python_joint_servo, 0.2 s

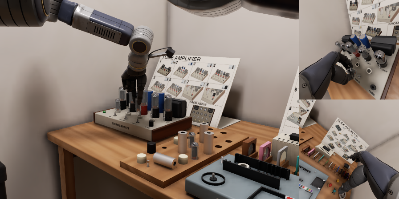R joints 64 79 -51 105 67 -98 27, 481 -313 331, 0 0 -100, 100 0 0, 96, tips 15 -12 123, 21 106 124, 4 106 125, -13 107 122, -28 104 102. L joints 50 94 -110 95 56 -81 111, 522 335 129, 0 0 -100, -52 -85 0, 14, tips 15 -32 124, 24 -61 125, 6 -61 125, -10 -42 56, -22 -41 51. Torso joints 616. Base. Camera -147 -355 342, 71 67 -22, 69 -73 0
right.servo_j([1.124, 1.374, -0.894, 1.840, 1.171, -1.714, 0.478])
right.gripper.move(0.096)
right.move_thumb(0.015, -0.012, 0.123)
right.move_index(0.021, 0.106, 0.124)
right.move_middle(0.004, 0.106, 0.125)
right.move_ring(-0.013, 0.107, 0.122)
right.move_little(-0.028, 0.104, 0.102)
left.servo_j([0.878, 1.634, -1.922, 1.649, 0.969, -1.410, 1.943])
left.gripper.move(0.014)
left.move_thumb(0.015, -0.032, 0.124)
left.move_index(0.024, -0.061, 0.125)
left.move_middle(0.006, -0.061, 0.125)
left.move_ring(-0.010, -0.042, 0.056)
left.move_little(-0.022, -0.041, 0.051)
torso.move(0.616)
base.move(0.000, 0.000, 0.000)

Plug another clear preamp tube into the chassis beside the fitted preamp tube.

right.servo_j([1.129, 1.360, -0.905, 1.848, 1.159, -1.705, 0.476])
left.servo_j([0.913, 1.605, -1.922, 1.511, 0.964, -1.369, 1.878])
left.gripper.move(0.000)
left.move_thumb(0.016, -0.043, 0.121)
left.move_index(0.023, -0.056, 0.124)
left.move_middle(0.006, -0.055, 0.122)
torso.move(0.623)
